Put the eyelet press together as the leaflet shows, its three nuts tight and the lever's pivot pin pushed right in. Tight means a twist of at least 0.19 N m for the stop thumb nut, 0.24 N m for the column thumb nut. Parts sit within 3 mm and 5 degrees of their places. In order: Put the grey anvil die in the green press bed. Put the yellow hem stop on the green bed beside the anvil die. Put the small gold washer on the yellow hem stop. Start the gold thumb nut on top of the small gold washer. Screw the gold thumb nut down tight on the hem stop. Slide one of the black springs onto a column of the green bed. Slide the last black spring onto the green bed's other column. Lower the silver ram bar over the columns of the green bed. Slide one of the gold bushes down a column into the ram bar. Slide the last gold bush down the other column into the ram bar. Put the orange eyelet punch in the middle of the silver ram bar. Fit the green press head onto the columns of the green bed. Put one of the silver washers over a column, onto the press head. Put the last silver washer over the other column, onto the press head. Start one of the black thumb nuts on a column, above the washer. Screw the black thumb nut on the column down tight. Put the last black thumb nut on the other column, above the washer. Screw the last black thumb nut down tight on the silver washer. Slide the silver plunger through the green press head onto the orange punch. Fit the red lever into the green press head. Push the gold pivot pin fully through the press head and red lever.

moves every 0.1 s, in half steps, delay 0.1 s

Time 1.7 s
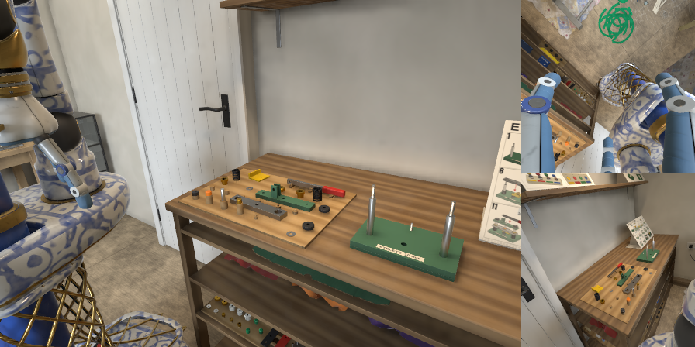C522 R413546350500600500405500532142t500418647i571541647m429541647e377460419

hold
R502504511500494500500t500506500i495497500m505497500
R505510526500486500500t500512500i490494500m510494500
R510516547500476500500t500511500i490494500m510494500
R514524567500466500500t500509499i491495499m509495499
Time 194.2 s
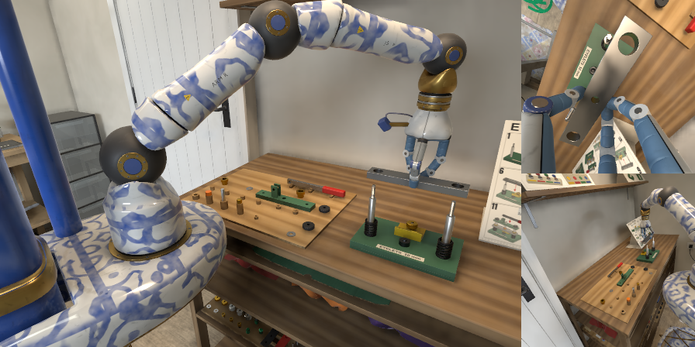C522 R584570404497600503560499580020t500455646i505501647m495501647e506492396

hold
hold
R490500488498500502500
R480508477
R482520478498498502500
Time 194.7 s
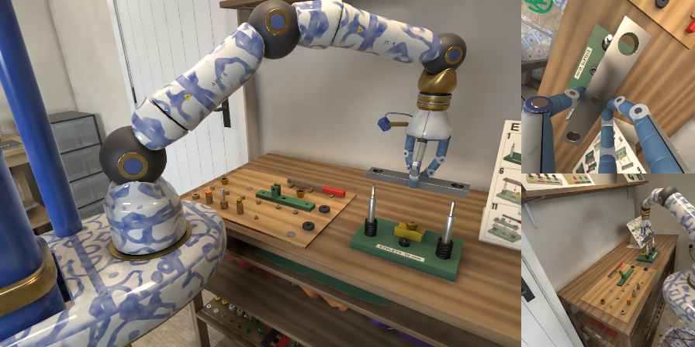C522 R583570402497600503560500580020t500455646i505501647m495501647e505491395

R487532485
R493546492
R498552498
R500554500
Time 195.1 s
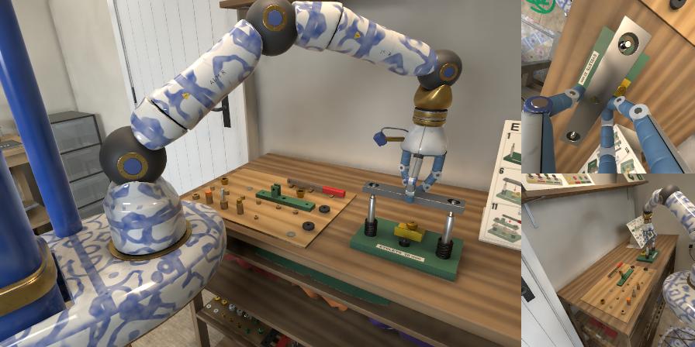C522 R581578399496600502559501581020t500455646i505501647m495501647e505491395

R498554500
R498544500
R498532500
R498516500
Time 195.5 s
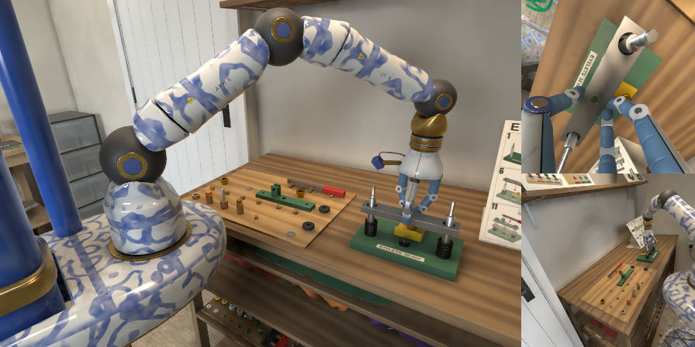C522 R581591399496600502559501581020t500455646i505501647m495501647e508496396

hold
hold
hold
hold
R500498498
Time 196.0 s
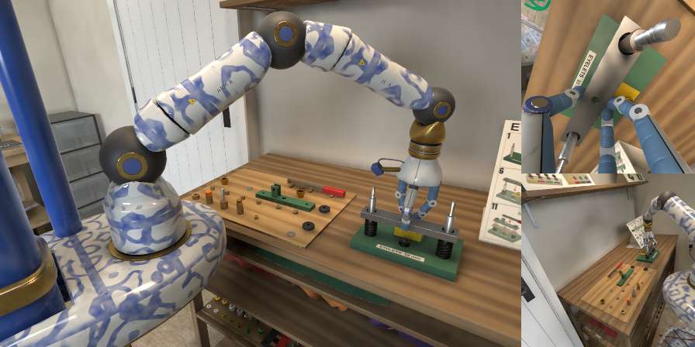C522 R581593399496600502559501581020t500455646i505501647m495501647e509497396

R500502498
R500504500
R498502500
R498500500
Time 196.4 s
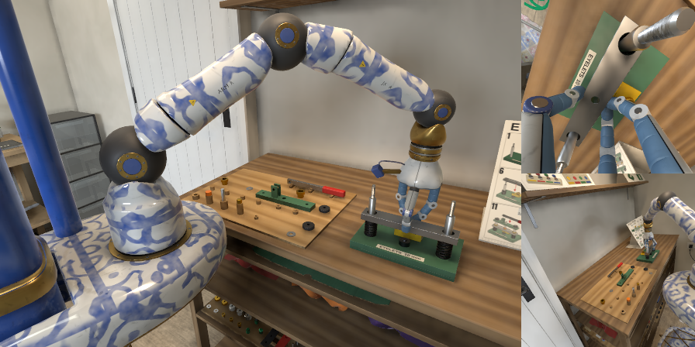C522 R581595399496600502559501581020t500455646i505501647m495501647e509498396

R498500500
hold
hold
R498500500500502500500t500526493i470484474m530484474
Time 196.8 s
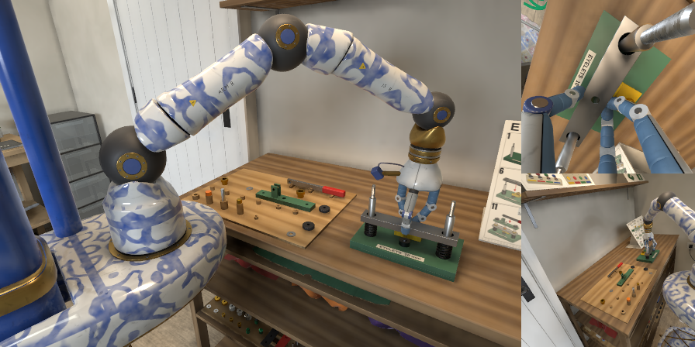C522 R581596399496600502559501581020t500455646i505501647m495501647e510498396

Rt500509499i489494493m511494493
Rt500499500i501500500m499500500
Rt500499500i501500500m499500500
Rt500499499i501500499m499500499
Rt500498500i501500499m499500499
R500500500t500495500i505503499m495503499
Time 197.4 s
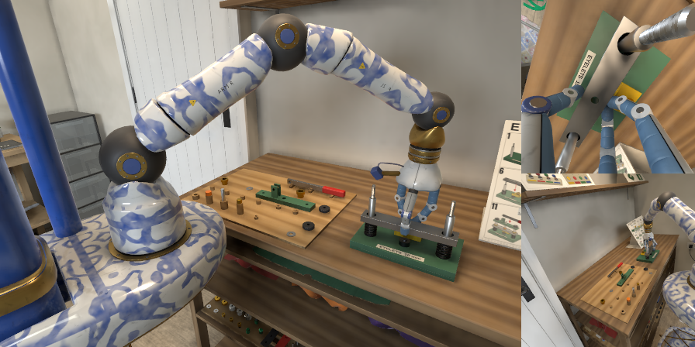C522 R581596399496600502560501580026t500453646i507503647m493503647e510498396

Rt500489501i514509500m484510499
Rt500486500i523514500m474516498
Rt500484500i529518500m471518500
Rt500485500i528517500m473516501
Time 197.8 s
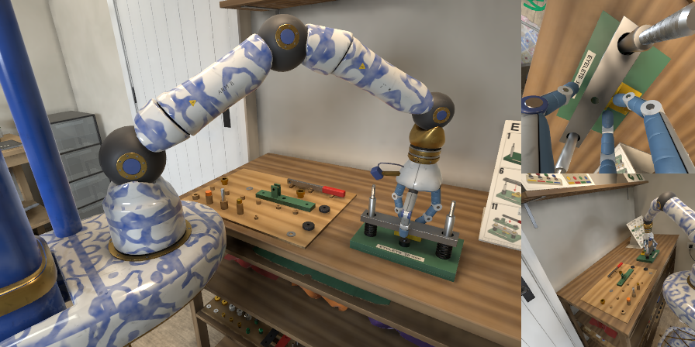C522 R581596399496600502560501580053t500442647i519510647m480511646e510498396

Rt500487501i522513500m480512501
Rt500491500m488507500
Rt500497499
Rt500501499
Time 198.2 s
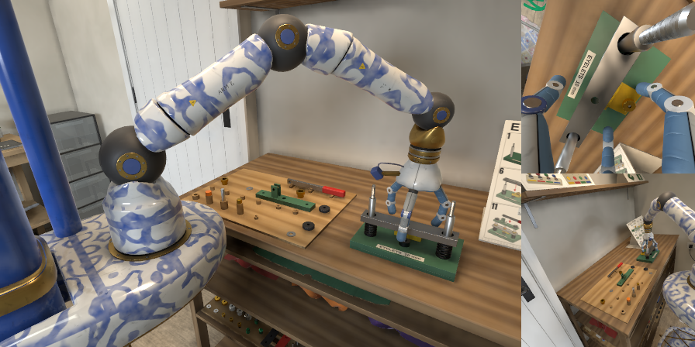C522 R581596399496600502560501580109t500424647i548528647m452528647e510498396

Rt500504500
Rt500505500
Rt500505500
Rt500504500
Rt500504500
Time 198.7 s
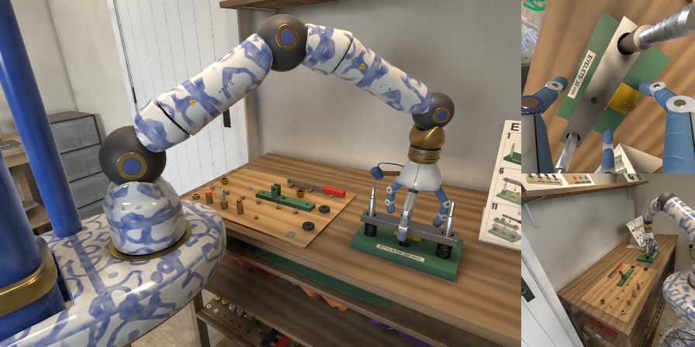C522 R581596399496600502560501580107t500430647i550529647m450529647e510498396

Rt500504500
Rt500505500
Rt500504500
Rt500504500
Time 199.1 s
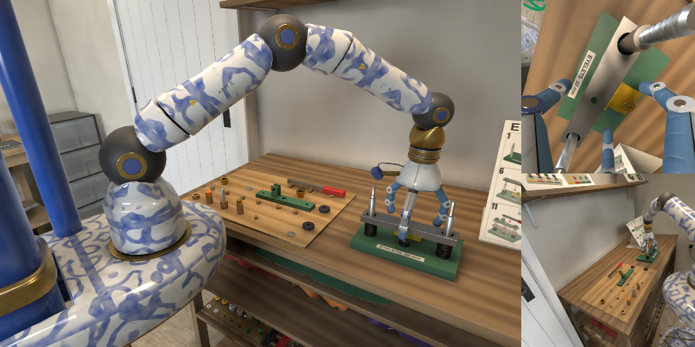C522 R581596399496600502560501580104t500436647i550529647m450529647e510498396

Rt500504500
Rt500505500
hold
hold
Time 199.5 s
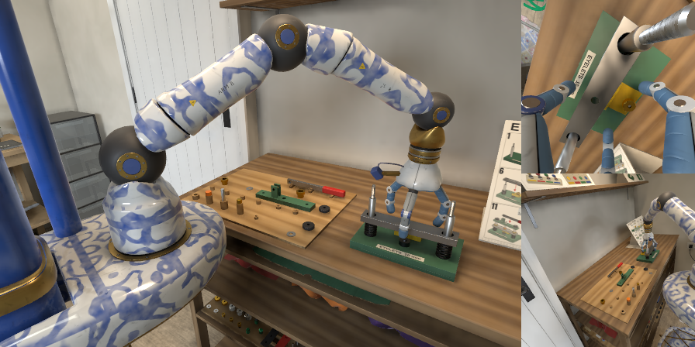C522 R581596399496600502560501580100t500441646i550529647m450529647e510498396

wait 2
R500496500
R498480500
R489464504500498500500
R464460515500494500500
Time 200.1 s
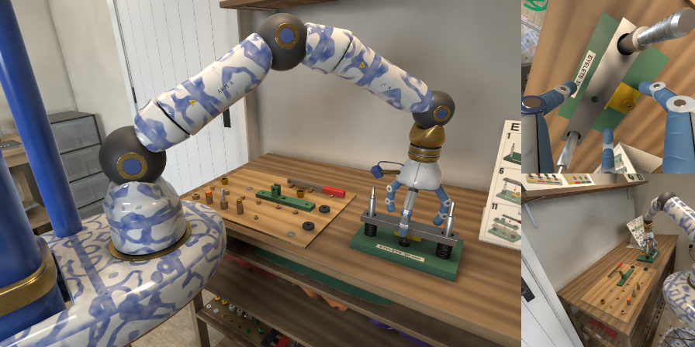C522 R580593399496600502560501580100t500442646i550529647m450529647e508495396

R437464527500488500500e451442520
R416478539500484500500
R407494550498484500500
R406500557498482500500
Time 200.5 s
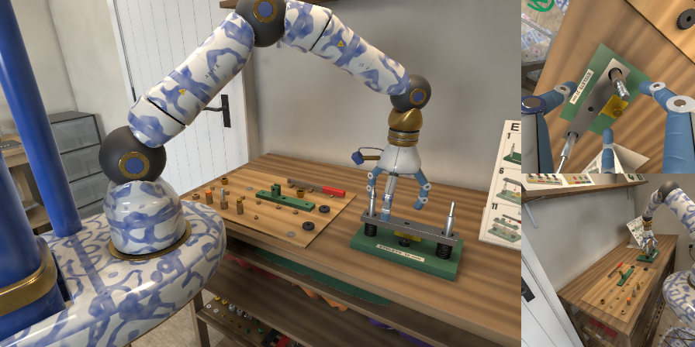C522 R566587406497600502552500585100t500442646i550529647m450529647e495482400

R410500564500480500500
R415506572500480500500
R422512577500480500500
R429514583500480500500
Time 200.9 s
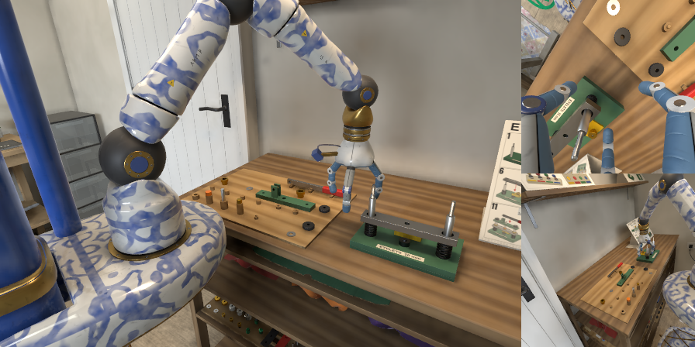C522 R549588418498600501541499591100t500442646i550529647m450529647e486476403

R438516587500480500500
R447516595500480500500
R454516599500482500500
R460518600500482500500
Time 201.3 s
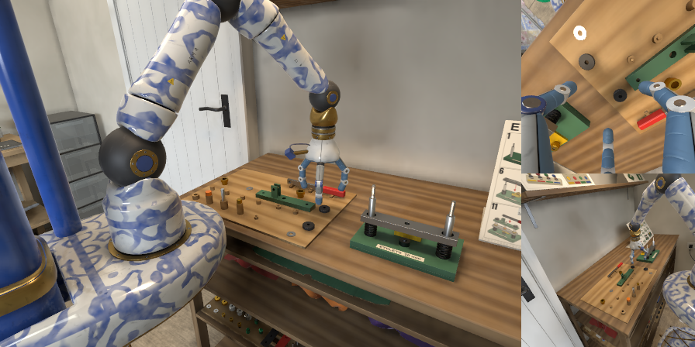C522 R533592440499600501525500597100t500442646i550529647m450529647e479476413

R468522600500482500500
R477526595500482500500
R483528586500486498500
R488524565500490498500
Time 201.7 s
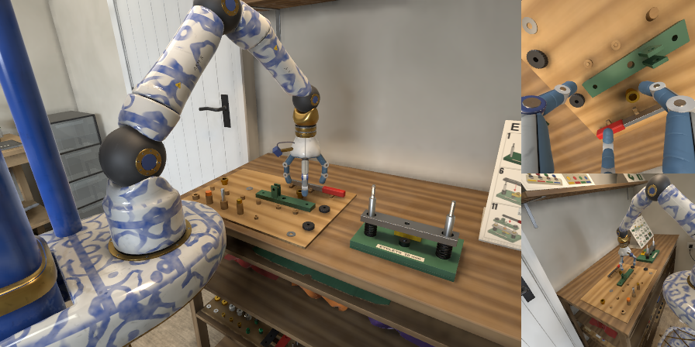C522 R527596459499600499513501599100t500442646i550529647m450529647e479481421

R493518543502492498500e498522528
R497510522
hold
hold
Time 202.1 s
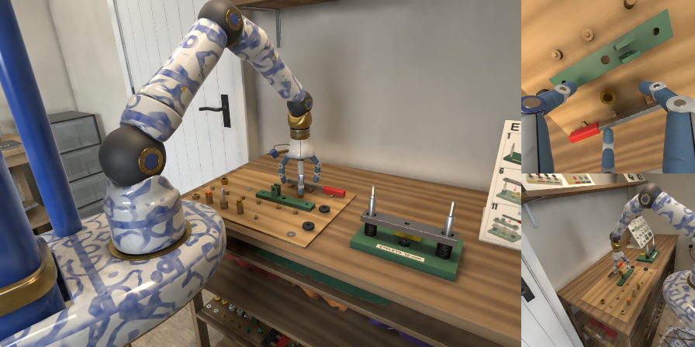C522 R525600470500600500507500600100t500442646i550529647m450529647e479486428

R502498498500500500500
hold
hold
hold
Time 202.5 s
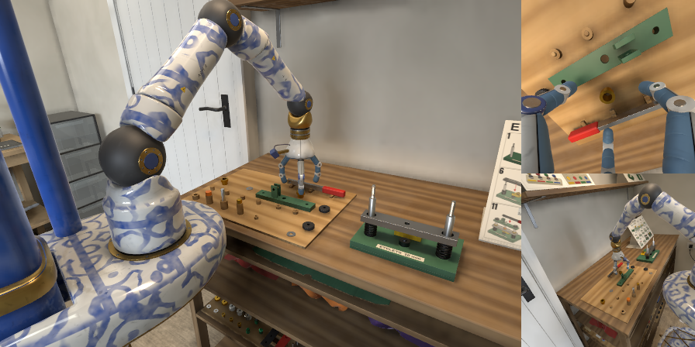C522 R526600470500600500507500600100t500442646i550529647m450529647e479486428

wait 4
Rt500504500i496498500m505497500
Rt500510500i491495500m510494500
Rt500510500i490495500m510494500
Rt500508500i490494500m510494500
Rt500506500i490494500m510494500
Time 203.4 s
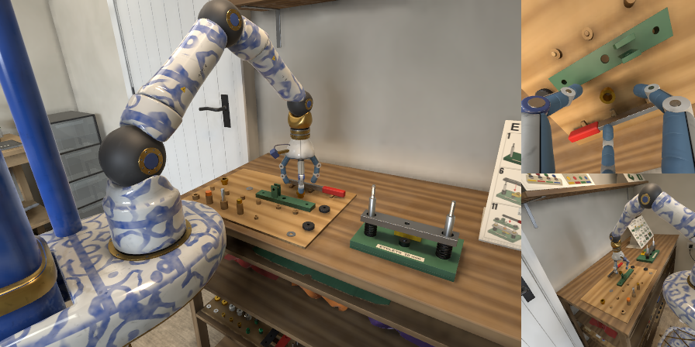C522 R526600470500600500507500600077t500452647i540523647m460523647e479486428

Rt500510500i490494500m511494500
Rt500512500i489494500m511494500
Rt500512500i490494500m509495500
Rt500511500i495497500m505497500
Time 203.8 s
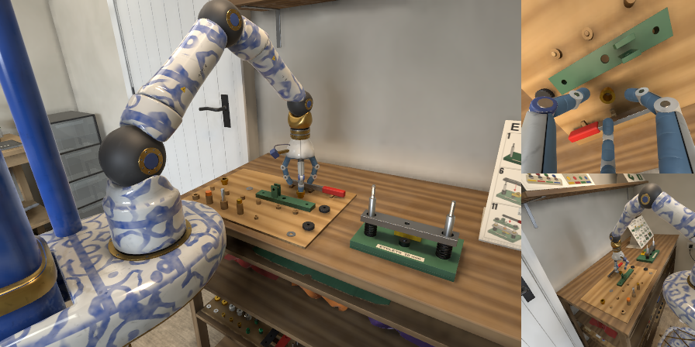C522 R526600470500600500507500600049t500466647i528516647m473516647e479486428

Rt500505500i496498500m503498500
Rt500501500i497498499m502499499
Rt500505498i491495497m509495497
Rt500502500i499500500m501500500
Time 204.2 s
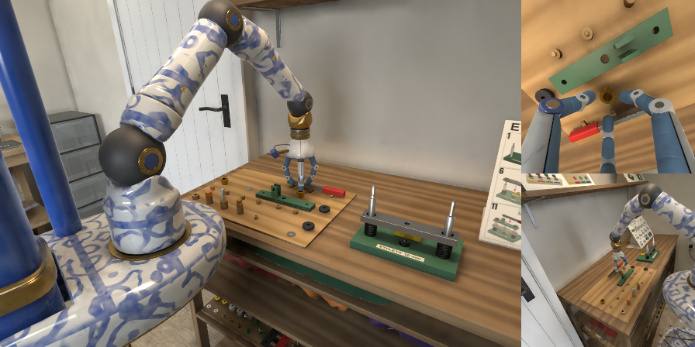C522 R526600470500600500507500600037t500472646i522513646m478513646e479486428

hold
R502508498m496502501
R502520498
R500528498i501500500
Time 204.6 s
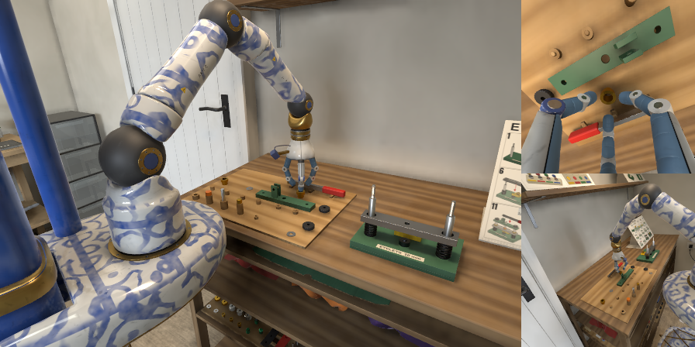C522 R526602470500600500507500600038t500473647i523514647m476514646e480487428

R500530500500498500500
R500522500
R500510500
hold
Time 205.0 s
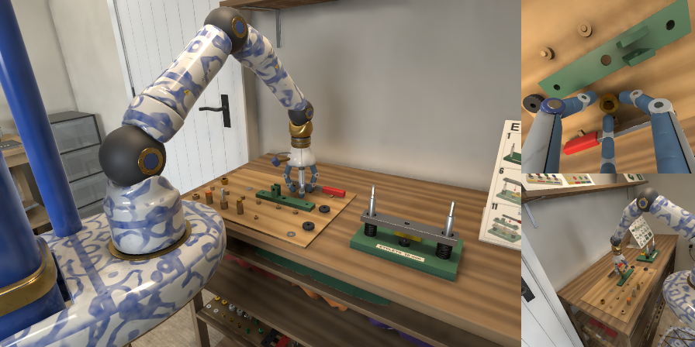C522 R526607469500600500506500600039t500473647i524514647m476514646e481490429

hold
Rt500505500i495497500m504498500
hold
Rt500505500i495497500m504498500
Rt500505500i495497500m504498500
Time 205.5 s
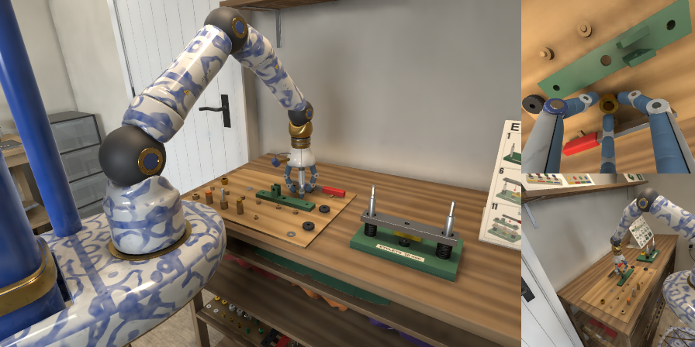C522 R526607470500600500506500600031t500477647i520511647m479512646e481490429

Rt500505500i495497500m504498500
Rt500505500i495497500m504498500
Rt500500499i500500499m504498500
Rt500503499i495497498m503498499
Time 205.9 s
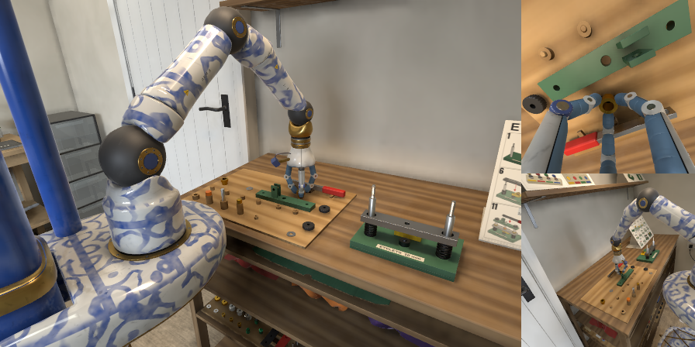C522 R526607470500600500506500600024t500480647i517510647m483510647e481490429

Rt500508497i490494495m507495496
Rt500510496i488493494m509495495
Rt500509496
hold
R500488498t500508497i489492495
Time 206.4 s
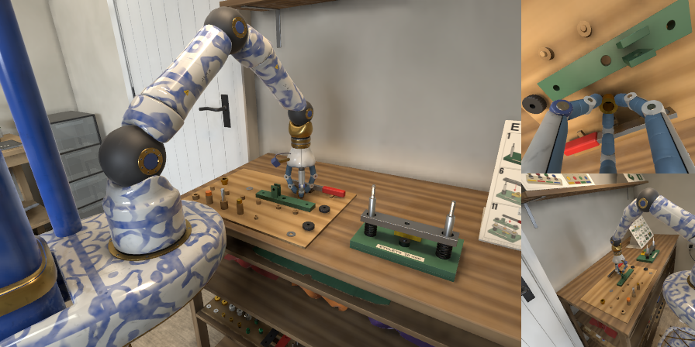C522 R526607470500600500506500600022t500482647i516510647m483510646e481490429

R501470496
R507452485500498500500
R517438469500494500500
R527434449500488500500
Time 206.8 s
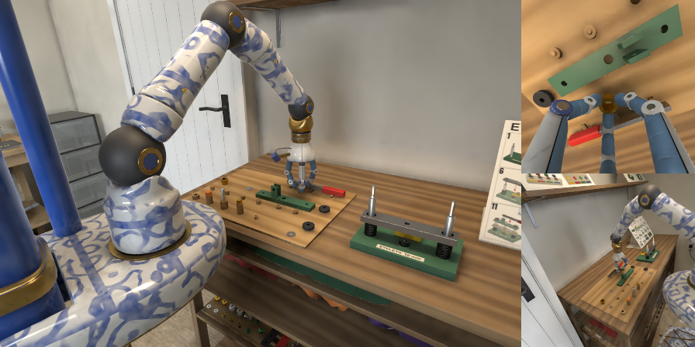C522 R527601468500600500505500600022t500481647i516510647m483510646e480486427

R538438430500484502500
R543440423500484502500t500510496i487491493m511495495
R546442420500484500500t500511495i485491492m512494494
R544442420498482500500i485490492
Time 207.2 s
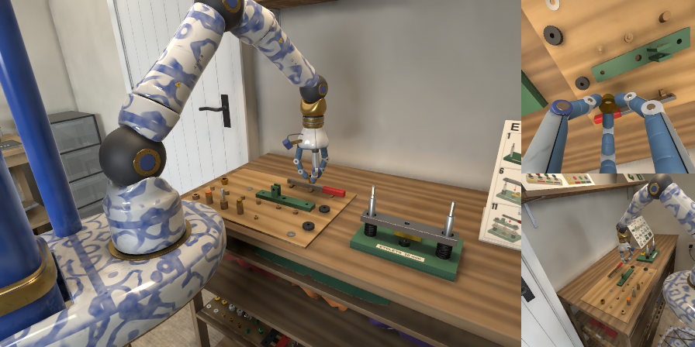C522 R534587454500600500495500600022t500481647i516510647m484510646e480478415

R544444420498482500500m512493494
R546444422500484500500i485490491
R546442420500484500500t500509496i487491493m510495495
R544446418498482500500t500508496i488492494m509496496
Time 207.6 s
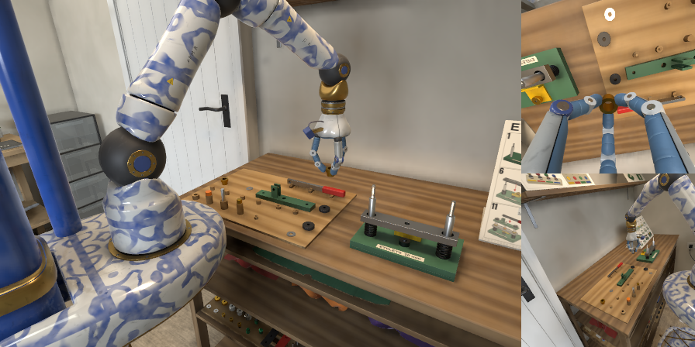C522 R545573435500600501480499598021t500482647i516510647m484509646e481472401

R546454418498482500500t500509496i487491493m510495495
R546470418500482500500t500511495i486490492m512494494
R544492420500484500500i485490492
R537508432498486500500e523512487
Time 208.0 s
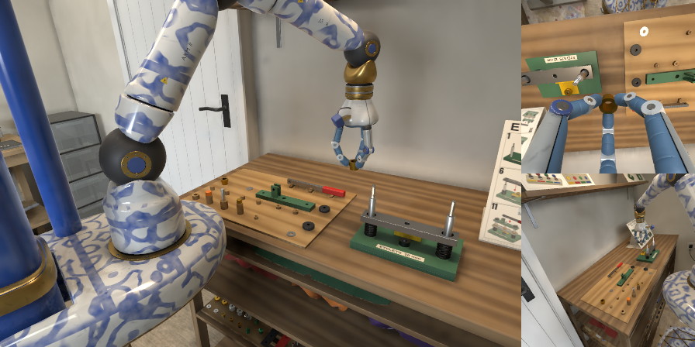C522 R554565419500600501468500595022t500481647i516509647m484509646e483471395

R527516453498490500500
R516514473500494500500t500510496i487492493m510495496
R507506487t500508497i489493495m508497497
Ri489493494
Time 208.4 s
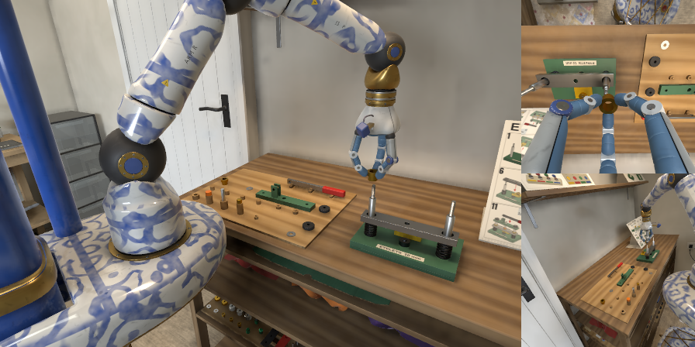C522 R561568407499600500461499592022t500482647i516509647m484510646e488473392

Ri489492494
hold
R500502500498500500500
R502506502498500502500
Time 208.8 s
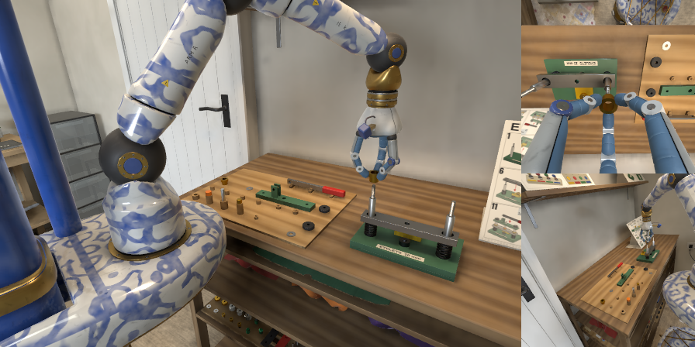C522 R561568407500600500461500592022t500481647i516509647m484510646e487473393

R502508502497500503500
R502510500
R500512500498500502500
R500512500
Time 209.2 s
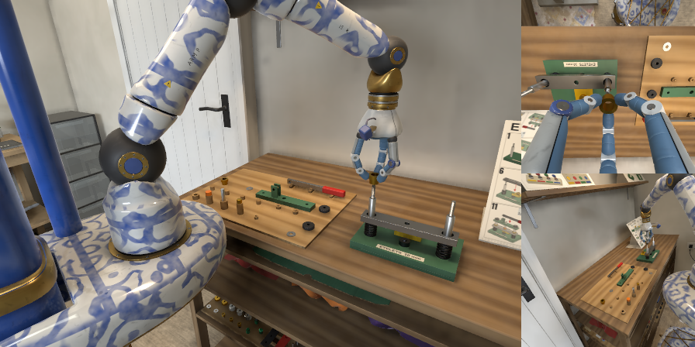C522 R561570407498600498461501592022t500481647i516509647m484510646e489475394

R500510500
R500510500
R500510500
R500510500
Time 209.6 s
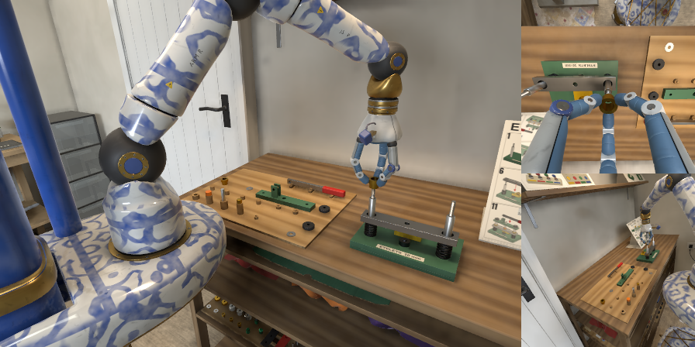C522 R561572407498600498461501592022t500481647i516509647m484510646e490476394

R500510500
R500510500
R500510500
R498510500
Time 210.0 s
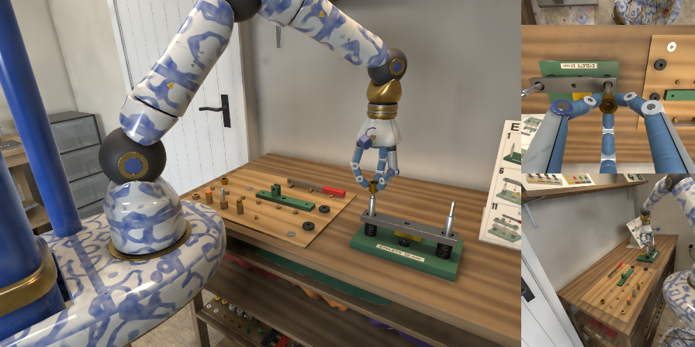C522 R561575407498600498461501592022t500481647i516509647m484510646e491476394

R498510500
R500510500
R502510500
R500510500
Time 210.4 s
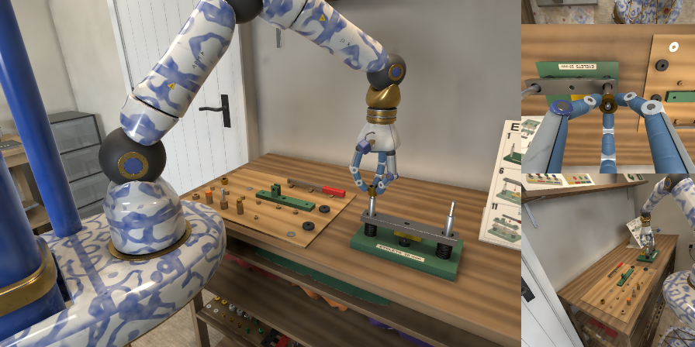C522 R561577407498600498461501592022t500481647i516509647m484510646e492477394

R500510500
R500510500
R500510500
R498510500
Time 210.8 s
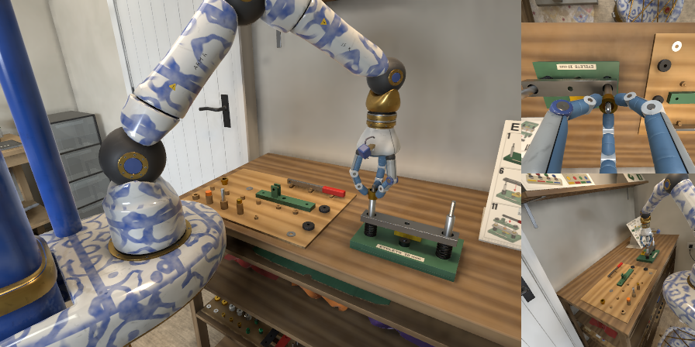C522 R561579407498600498461501592022t500481647i516509647m484510646e493478395

R500512500
R500512498
R500510500
R500508500
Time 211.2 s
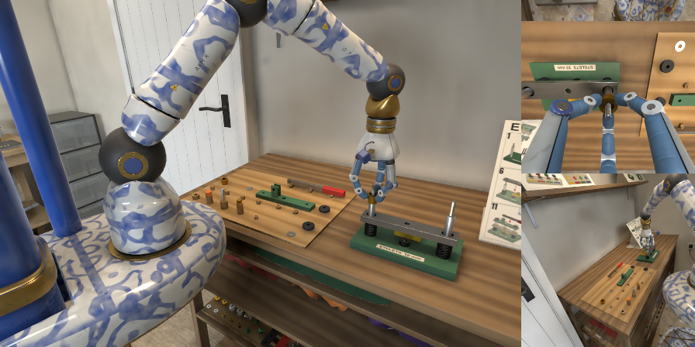C522 R561582407498600498461501592022t500481647i516509647m484510646e493478395

R500510500
R500510498
R500510498
R498510498
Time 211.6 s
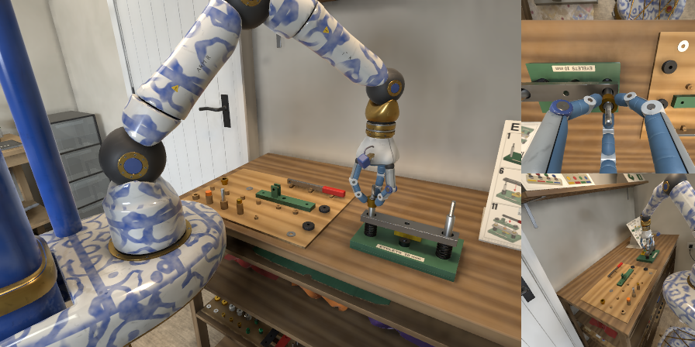C522 R561584407498600498461501592022t500481647i516509647m484510646e494479395

R498510500
R500510500
R500510498
R500510498
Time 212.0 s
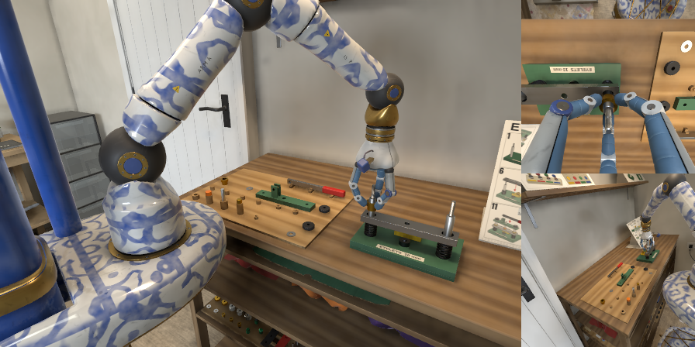C522 R561587407498600498461501592022t500481647i516509647m484510646e495480395

R500510498
R500510498
R498510500m508495496
R498512500
